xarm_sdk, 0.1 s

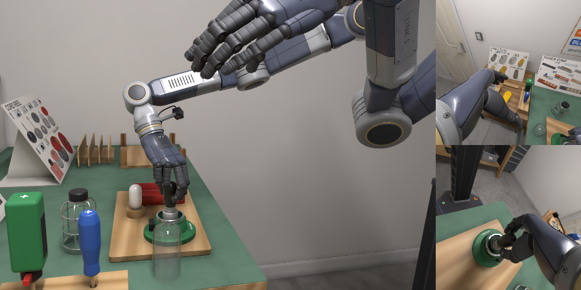R 531 -219 120, 0 1 -100, -51 86 0, 37, tips 14 21 124, 24 73 126, 6 73 125, -10 39 63, -21 40 58. L 500 105 423, 42 -47 -78, -80 -59 -7, 96, tips 15 12 123, 21 -106 124, 4 -106 125, -13 -107 122, -28 -104 102. Base. Camera 623 548 423, -25 -94 -23, -97 24 5
right.set_servo_cartesian([531.2, -218.5, 119.6, 179.8, 0.3, -149.6])
right.set_gripper_position(330)
right.move_thumb(14.4, 20.6, 124.4)
right.move_index(23.6, 72.7, 125.5)
right.move_middle(6.5, 73.1, 125.4)
right.move_ring(-9.9, 39.4, 63.3)
right.move_little(-21.4, 39.6, 57.6)
left.set_servo_cartesian([499.9, 105.4, 423.2, -174.6, -38.6, -56.8])
left.set_gripper_position(850)
left.move_thumb(15.0, 12.0, 123.1)
left.move_index(21.1, -105.6, 124.2)
left.move_middle(4.0, -106.2, 125.3)
left.move_ring(-12.6, -106.9, 121.5)
left.move_little(-28.2, -104.4, 102.2)
base.move(0.0, 0.0, 0.0)

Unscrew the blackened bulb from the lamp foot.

right.set_servo_cartesian([530.9, -218.3, 121.7, 179.7, 0.3, -154.1])
right.set_gripper_position(334)
right.move_thumb(14.1, 21.1, 124.5)
right.move_index(23.5, 72.6, 125.6)
right.move_middle(6.5, 73.2, 125.4)
right.move_ring(-10.0, 39.5, 64.4)
right.move_little(-21.1, 39.5, 59.1)
left.set_servo_cartesian([500.3, 105.3, 422.9, -174.6, -38.6, -56.7])
